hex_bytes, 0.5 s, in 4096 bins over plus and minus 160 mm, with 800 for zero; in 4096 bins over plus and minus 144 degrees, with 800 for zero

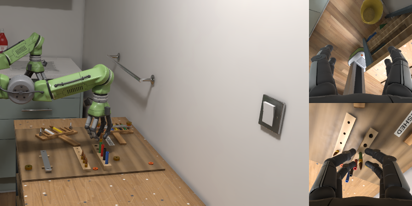R -176 602 1548, 0 100 0, 63 0 78, 20, tips 18 -18 147, 18 18 147, -18 20 146, -18 -20 147. L -595 576 2106, 0 100 0, 90 0 -44, 126, tips 18 74 147, 18 -74 147, -18 -74 147, -18 74 147. Base. Camera 701, 3 27 96, 100 -9 0

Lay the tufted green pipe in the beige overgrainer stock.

80180088B8046FC800D6A8008008008008008008008008008008008008008077FF800800800000800800800800800800800800800800800800800800800
